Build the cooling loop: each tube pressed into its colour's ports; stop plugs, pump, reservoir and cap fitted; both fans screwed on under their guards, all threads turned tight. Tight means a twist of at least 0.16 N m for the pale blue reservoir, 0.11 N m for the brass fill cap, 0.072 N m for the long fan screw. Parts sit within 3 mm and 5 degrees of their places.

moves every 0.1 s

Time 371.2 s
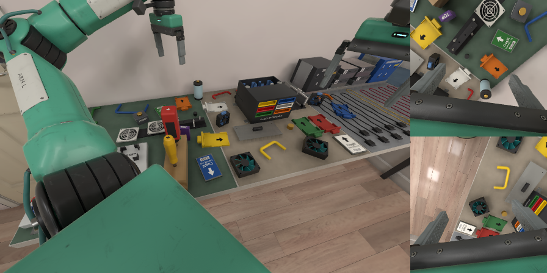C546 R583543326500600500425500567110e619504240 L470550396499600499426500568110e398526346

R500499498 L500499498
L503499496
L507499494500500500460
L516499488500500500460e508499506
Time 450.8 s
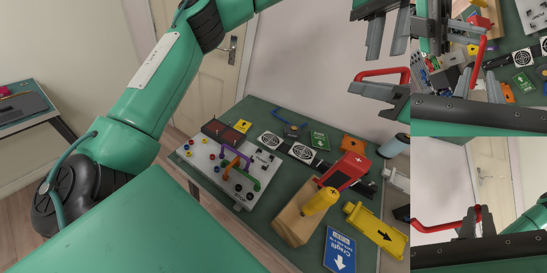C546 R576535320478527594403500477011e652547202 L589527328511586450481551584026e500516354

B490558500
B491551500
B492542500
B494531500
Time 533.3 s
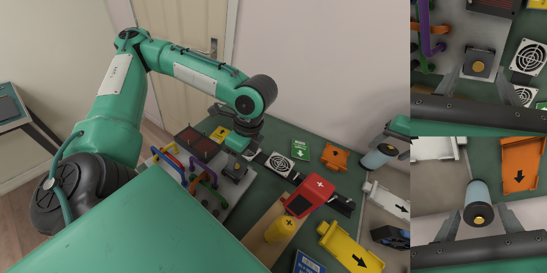C546 R649597328513598516424499565065e642540226 L526595316499600499566501575063e451534370

hold
hold
hold
hold
R499499500500500500493
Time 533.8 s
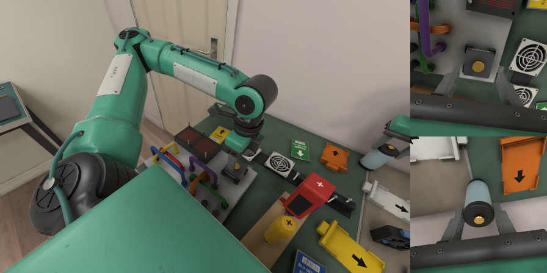C546 R649597328513598516424500565048e642540226 L526595316499600499566501575063e451534370

R499499500500500500504
hold
hold
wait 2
R500493499 L502499504500498500500
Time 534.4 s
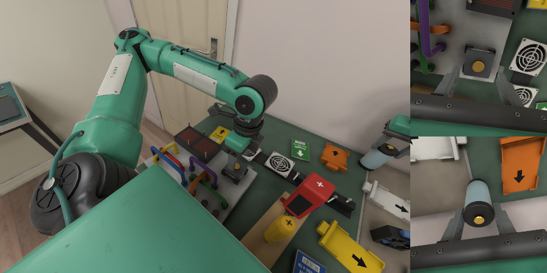C546 R649597328513598516424500565048e642540226 L526595316499600499566501575063e451534370

R500485499 L507498510500496500480
R498475499501499500500 L513496519500492500500
R494470498500498500500 L520495528501488500500
R481472497499494500500 L525495536501485500500e507499500
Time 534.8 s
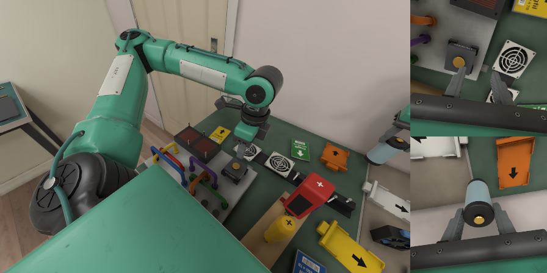C546 R647587328513598516423500564048e642536226 L533594326499600499555501584043e451535370

R466479496499490500500 L528494541500484500500e509499500
R453484495499486500500 L529494543500483500500e510500501
R446486494498484501500 L529494542501483499500e513501501
R444488494498483501500 L529495542501483499500e517499500
